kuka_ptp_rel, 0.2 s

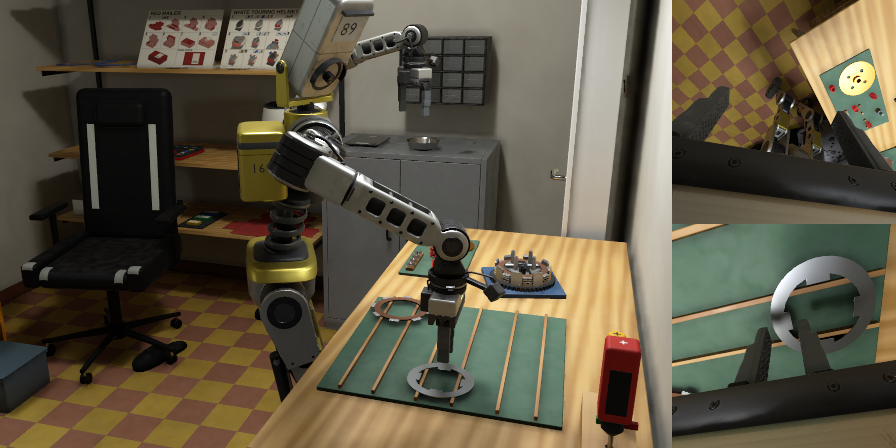R joints 52 109 -80 102 -83 62 -163, 238 -564 51, 0 0 -100, -43 -90 0, 29. L joints 149 61 -124 100 -61 105 -125, 378 331 351, 0 0 -100, 35 -94 0, 110. Torso joints 468. Base. Camera -76 -1640 640, 11 95 -30, 99 -12 -1

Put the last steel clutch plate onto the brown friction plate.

R: PTP_REL {A1 -0.73, A2 -1.24, A3 -1.20, A4 -0.51, A5 -0.64, A6 -1.94, A7 0.60}
